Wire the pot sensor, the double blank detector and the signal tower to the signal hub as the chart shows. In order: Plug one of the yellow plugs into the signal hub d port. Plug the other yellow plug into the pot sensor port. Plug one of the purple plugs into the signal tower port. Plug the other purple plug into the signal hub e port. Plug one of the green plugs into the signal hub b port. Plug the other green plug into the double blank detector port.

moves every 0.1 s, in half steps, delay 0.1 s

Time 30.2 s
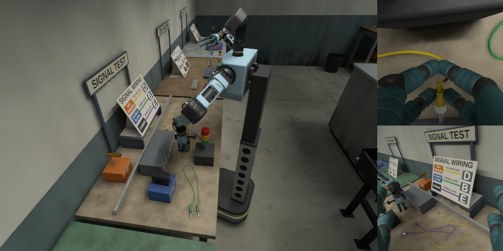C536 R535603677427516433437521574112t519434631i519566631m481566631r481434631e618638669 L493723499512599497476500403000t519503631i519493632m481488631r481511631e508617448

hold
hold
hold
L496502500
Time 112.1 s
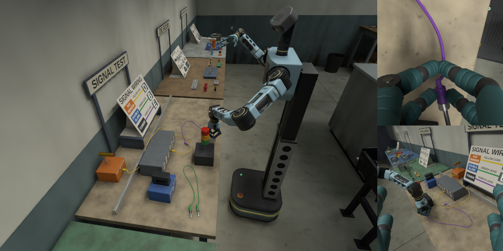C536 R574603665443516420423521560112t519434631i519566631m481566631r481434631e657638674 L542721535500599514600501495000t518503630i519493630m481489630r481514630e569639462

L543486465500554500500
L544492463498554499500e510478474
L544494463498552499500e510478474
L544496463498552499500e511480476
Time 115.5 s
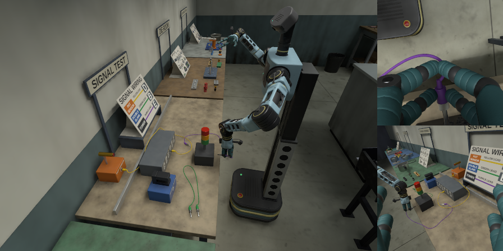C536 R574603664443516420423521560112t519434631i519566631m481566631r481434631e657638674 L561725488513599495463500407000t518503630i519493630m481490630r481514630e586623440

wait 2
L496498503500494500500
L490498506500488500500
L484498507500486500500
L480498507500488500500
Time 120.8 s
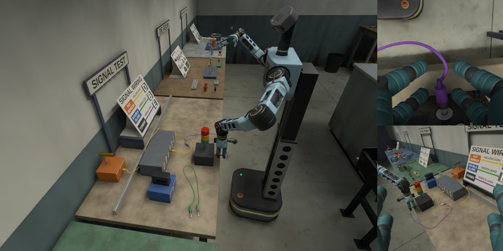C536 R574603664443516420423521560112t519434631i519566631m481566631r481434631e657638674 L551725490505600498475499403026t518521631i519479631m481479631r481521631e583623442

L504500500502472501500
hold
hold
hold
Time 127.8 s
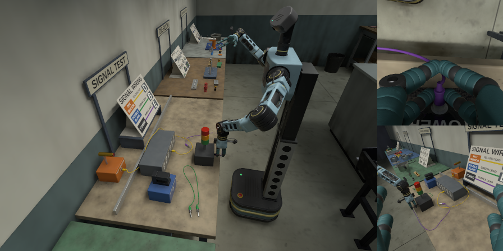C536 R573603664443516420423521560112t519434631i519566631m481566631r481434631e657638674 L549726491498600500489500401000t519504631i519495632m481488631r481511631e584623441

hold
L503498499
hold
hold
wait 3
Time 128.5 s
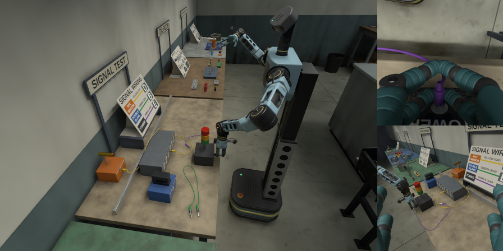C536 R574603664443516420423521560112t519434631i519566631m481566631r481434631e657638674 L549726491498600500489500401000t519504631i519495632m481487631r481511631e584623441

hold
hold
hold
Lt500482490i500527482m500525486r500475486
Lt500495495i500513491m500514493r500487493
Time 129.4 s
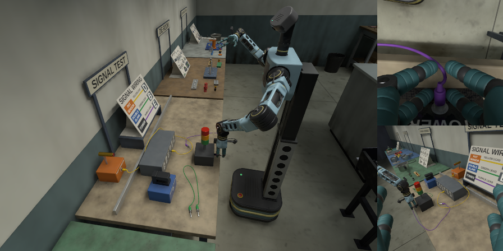C536 R574603664443516420423521560112t519434631i519566631m481566631r481434631e657638674 L549725491499600500489500401013t519516631i519486630m481483630r481517630e584623441

Lm500497500r500503500
Lm500499500
L503496499t500499500
L507488499
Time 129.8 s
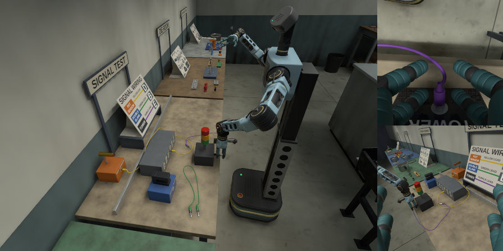C536 R574603664443516420423521560112t519434631i519566631m481566631r481434631e657638674 L549726491498600500489500401027t519522631i519479631m481479631r481521631e584623441

L514476499
L519460499
L522446506501494503500
L525438516502484505500
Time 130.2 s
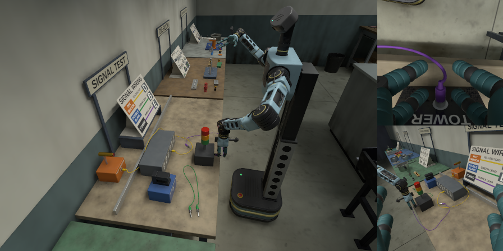C536 R574603664443516420423521560112t519434631i519566631m481566631r481434631e657638674 L551721491498600500489500401026t519521631i519479631m481479631r481521631e585622440

L527442538504468509500
L528452560508452514500
L527462582512438516500
L527468595515428518500
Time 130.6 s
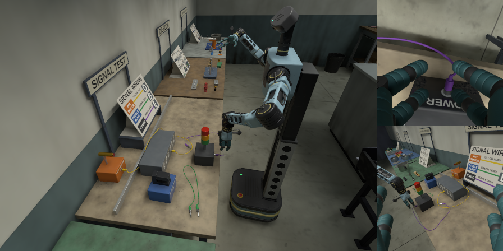C536 R574603664443516420423521560112t519434631i519566631m481566631r481434631e657638674 L554713497492600501507502400026t519521631i519479631m481479631r481521631e589619438

L523470605518422517500
L521472609523420513500
L520472610526418508500
L518470611529416502500e449544549
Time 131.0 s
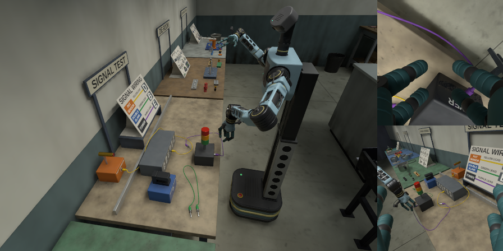C536 R574603664443516420423521560112t519434631i519566631m481566631r481434631e657638674 L558708514482598505546513412026t519521631i519479631m481479631r481521631e584624441

L518468611529414498500
L516466610531414494500
L514466609530414492500
L513466606531416490500
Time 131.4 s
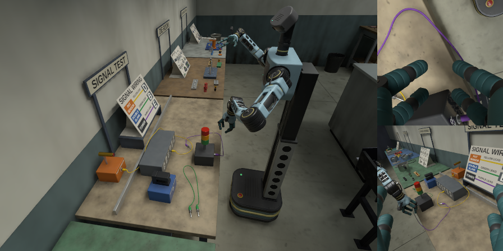C536 R574603665443516420423521560112t519434631i519566631m481566631r481434631e657638674 L560703532479597511581523445026t519521631i519479631m481479631r481521631e576631450

L514468602529418489500
L512470592527426488500
L511474575524436490500
L508480555518452492500
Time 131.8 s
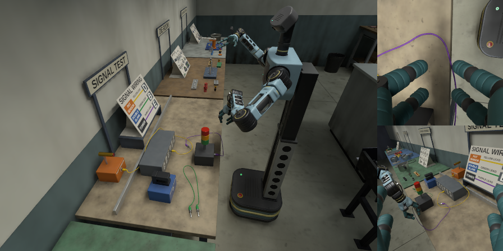C536 R574603665443516420423521560112t519434631i519566631m481566631r481434631e657638674 L561698548479596517597523489026t519521631i519479631m481479631r481521631e570640461

L507486536512468495500
hold
hold
hold
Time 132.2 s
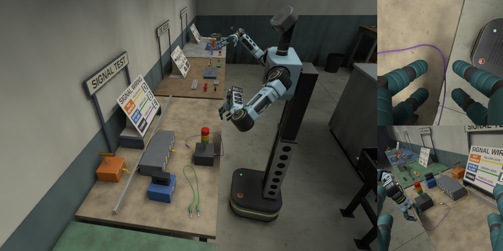C536 R574603665443516420423521560112t519434631i519566631m481566631r481434631e657638674 L562696554479596519598520507026t519521631i519479631m481479631r481521631e569644467

hold
hold
B502501500
B507506501
B516512503
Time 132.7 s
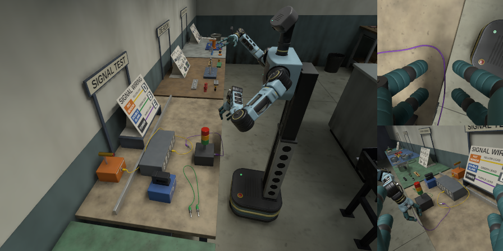C536 R574603665443516420423521560112t519434631i519566631m481566631r481434631e657638674 L562696554479596519598520508026t519521631i519479631m481479631r481521631e569645467

B525519504
B533525505
B540531506
B545535507
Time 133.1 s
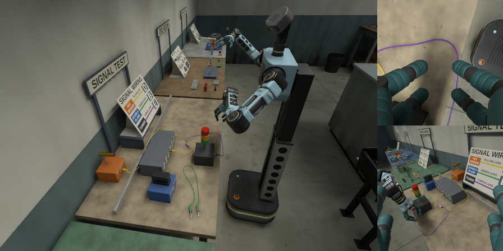C536 R562602659443516419422521559112t519434631i519566631m481566631r481434631e644638669 L552696549478596519597521509026t519521631i519479631m481479631r481521631e559644461

B549538508
B552540508
B553541508
B552541508
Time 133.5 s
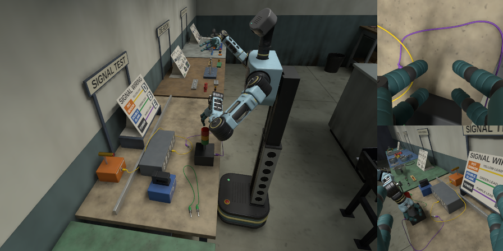C536 R535603646445516418421521557112t519434631i519566631m481566631r481434631e618638658 L527696535478596519597520511026t519521631i519479631m481479631r481521631e537644448

B550539508
B547536507
B541532507
B534526506
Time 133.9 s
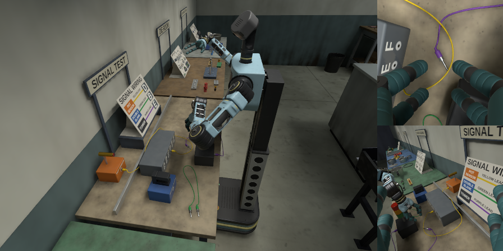C536 R507603631447516417419521555112t519434631i519566631m481566631r481434631e590638646 L502696521478596518597520513026t519521631i519479631m481479631r481521631e514645435

B527520504
B519514502
B510508501
hold
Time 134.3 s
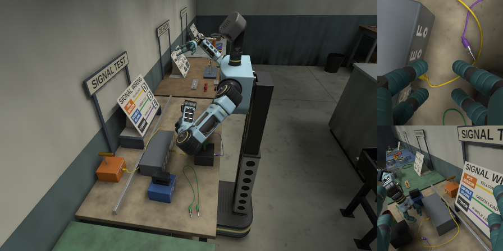C536 R492603623448517416419521554112t519434631i519566631m481566631r481434631e575639639 L488696513477596518597520514026t519521631i519479631m481479631r481521631e502645427

hold
hold
hold
hold
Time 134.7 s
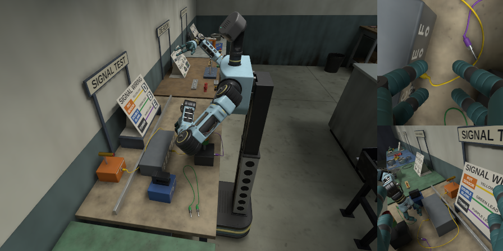C536 R493603623448516416419521554112t519434631i519566631m481566631r481434631e574639639 L489696513477596518597520514026t519521631i519479631m481479631r481521631e501645426

hold
hold
hold
hold
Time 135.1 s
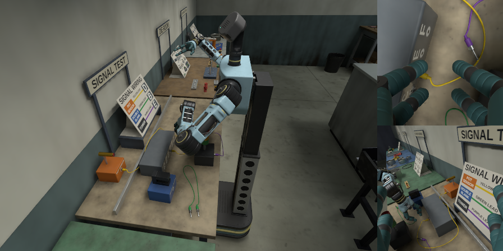C536 R491603623448516416419521554112t519434631i519566631m481566631r481434631e574638639 L488696512477596518597520515026t519521631i519479631m481479631r481521631e501645426

hold
hold
L501500498
L503506504501494498500
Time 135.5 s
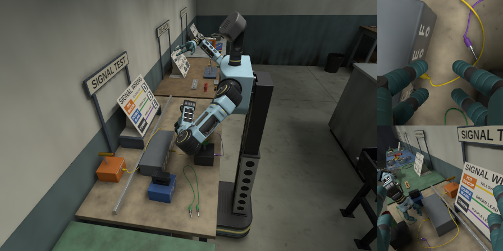C536 R492603623448516416419521554112t519434631i519566631m481566631r481434631e574638639 L488696513477596518597520514026t519521631i519479631m481479631r481521631e501645426

L504514514501488494500
L506528531501476489500
L507542548502464485500
L510556563502452480500
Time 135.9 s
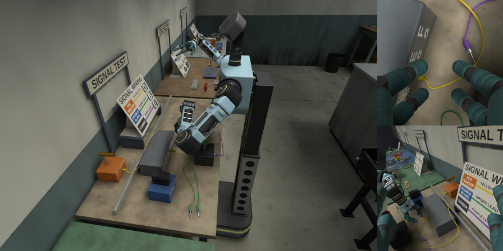C536 R492603623448516416419521554112t519434631i519566631m481566631r481434631e574638639 L488698515479596517596518520026t519521631i519479631m481479631r481521631e501647429

L510566572502444476500
L512574573501442478500
L513576567500444479500
L512572553500456484500e516536569
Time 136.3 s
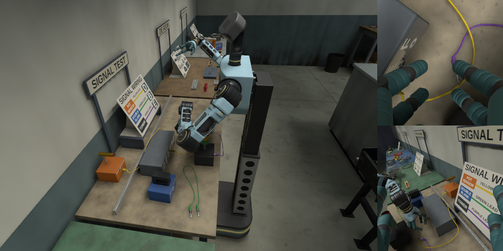C536 R492603623448516416419521554112t519434631i519566631m481566631r481434631e574638639 L489708525487598512589506546026t519521631i519479631m481479631r481521631e501655442

L509564537500468488500e515524550
L505550519e510516531
L502536508501490498500e509510517
L502520501
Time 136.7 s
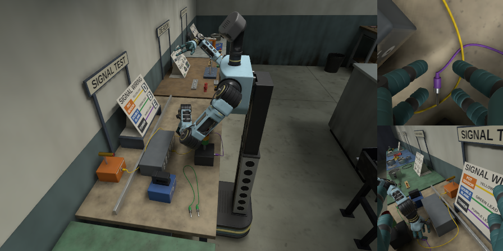C536 R492603623448516416419521554112t519434631i519566631m481566631r481434631e574638639 L491719533492599509577500563026t519521631i519479631m481479631r481521631e504660452

hold
hold
hold
hold
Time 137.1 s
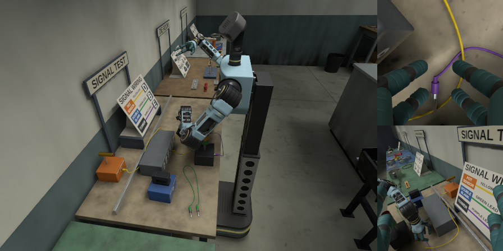C536 R492603623448516416419521554112t519434631i519566631m481566631r481434631e574638639 L491721533492599509576500565026t519521631i519479631m481479631r481521631e505661452

L502512492
L504526484502502501500
L507542476502504501500
L509550473503504502500
L508552477
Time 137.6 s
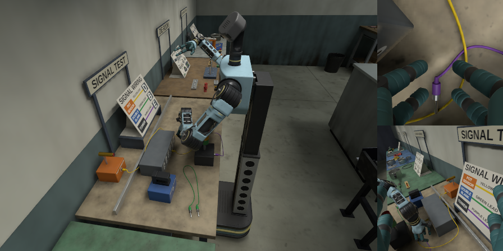C536 R492603623448516416419521554112t519434631i519566631m481566631r481434631e574638639 L491725532492599510577500564026t519521631i519479631m481479631r481521631e506661451

L508548482
L508538491
L506526494
L505514496
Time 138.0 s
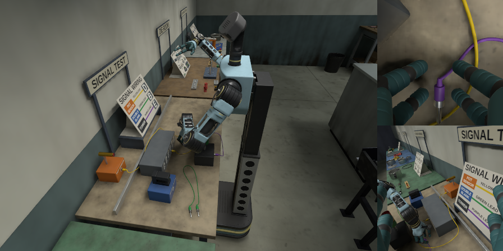C536 R492603623448516416419521554112t519434631i519566631m481566631r481434631e574638639 L492733529491599511577500563026t519521631i519479631m481479631r481521631e508663449

L502506497
hold
hold
Lt500495500i500505500m500504501r500496501
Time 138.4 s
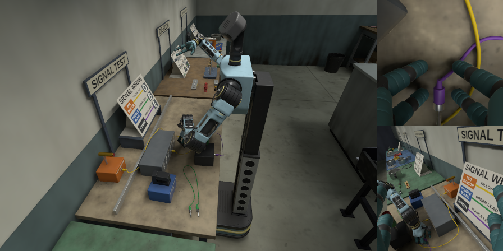C536 R492603623448516416419521554112t519434631i519566631m481566631r481434631e574638639 L492734529491599511578500563026t519521631i519479631m481479631r481522631e509663449

hold
Lt500495500i500505500m500504500r500496500
Lt500495500i500505500m500506500r500494500
Lt500495500i500505500r500494500
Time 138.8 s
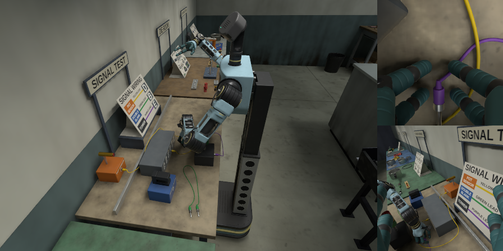C536 R492603623448516416419521554112t519434631i519566631m481566631r481434631e574638639 L492734529491599511578500563015t519515631i519484631m481480631r481519631e509663449

Lt500495500i500505500m500506500
Lt500495500i500505500m500507500r500494500
Lt500495500i500505500m500507499r500494500
Lt500494500i500505500m500507499r500494500
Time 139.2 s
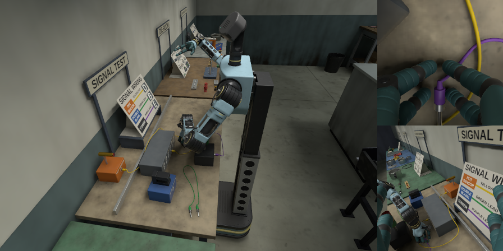C536 R492603623448516416419521554112t519434631i519566631m481566631r481434631e574638639 L492734528491599510578501563003t519509631i519490631m481482632r481513631e508663449

Li500505500m500508499r500494500
Lt500499499i500501499m500503499r500498499
Lt500496498i500507497m500509497r500493497
Lt500491495i500514493m500516493r500486493
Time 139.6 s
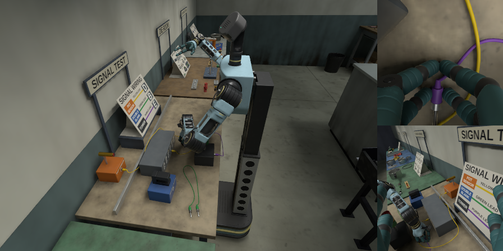C536 R492603623448516416419521554112t519434631i519566631m481566631r481434631e574638639 L492734529491599510578500563000t519506631i519492631m481483632r481510632e508663449

Lt500487493i500520489m500523490r500479489
Lm500522490
Lm500522490
hold
hold
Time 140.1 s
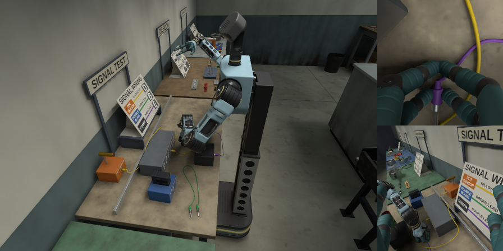C536 R492603623448516416419521554112t519434631i519566631m481566631r481434631e574638639 L492734529491599511578500563000t519504630i519494630m481485631r481509631e509663449

L503498499500502500500
L504490500500506500500
L504476500500512500500
L505462503502520501500e481484494
L506456501500528500500
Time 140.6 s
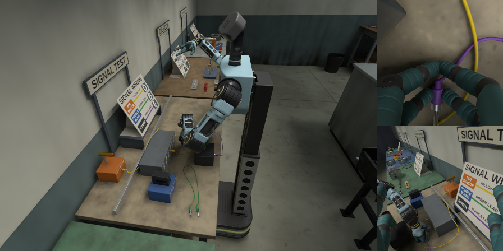C536 R492603623448516416419521554112t519434631i519566631m481566631r481434631e574638639 L493732529492599511580500560000t519504630i519494630m481485631r481509631e508663449

L506456501500536500500
L505462498500542500500
L505468498500548500500
L505474496500550500500
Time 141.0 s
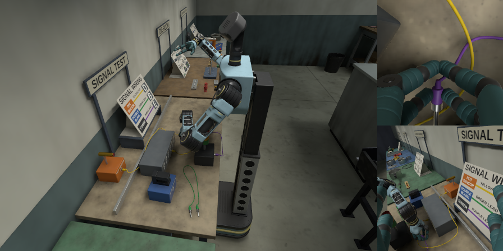C536 R492603623448516416419521554112t519434631i519566631m481566631r481434631e574638639 L493726529494599512590500543000t519504630i519494630m481485631r481509631e505660447

L505478496498552499500
L506480494499552497500
L506482494498552499500
L507484492500552500500e477476496
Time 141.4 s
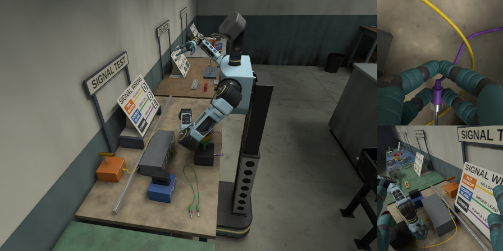C536 R492603623448516416419521554112t519434631i519566631m481566631r481434631e574638639 L494722529498599513599500516000t519504630i519494630m481485631r481509631e502657446

L505486491500552500500
L504490489500554500500
L504494489501554498500
L502496488500552500500
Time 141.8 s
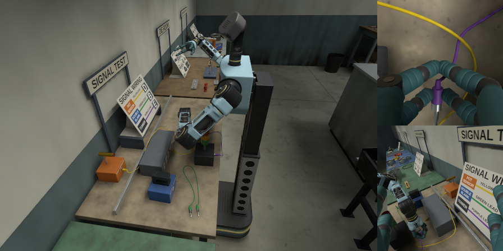C536 R492603623448516416419521554112t519434631i519566631m481566631r481434631e574638639 L495720528501599513599501487000t519504630i519494630m481485631r481509631e498653445

L503498486498552499500
L503498486500552500500
L502498485500552500500
L503498483500552500500
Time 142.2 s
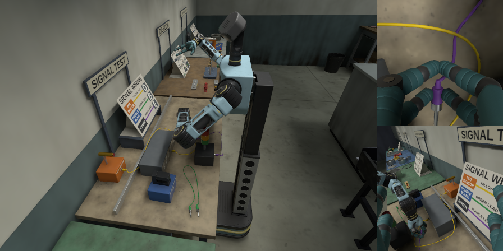C536 R492603623448516416419521554112t519434631i519566631m481566631r481434631e574638639 L495720526505599512591500459000t519504630i519494630m481485631r481509631e497651444

L503498483500552500500
L504498481498552499500
L501498482498552499500
L502500480500554500500
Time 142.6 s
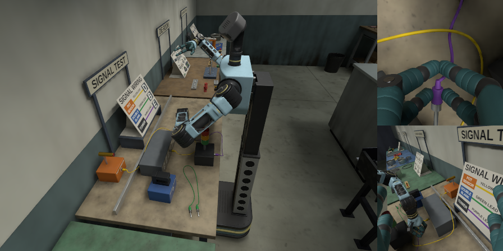C536 R492603623448516416419521554112t519434631i519566631m481566631r481434631e574638639 L495720524508599510576500435000t519504630i519494630m481485631r481509631e495649443

L500502479500552500500
L498502478500552500500e488480498
L499504477500552500500
L499504477500552500500
